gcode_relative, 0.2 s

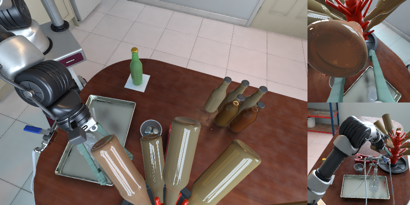R 740 63 263, 63 10 -77, 16 -99 0, 68. Camera 856 88 732, -40 31 -86, 57 82 3

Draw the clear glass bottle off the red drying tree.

G91 G1 X-2.0 Y0.3 Z2.0 A0.2 B0.0 C0.0 S58.2
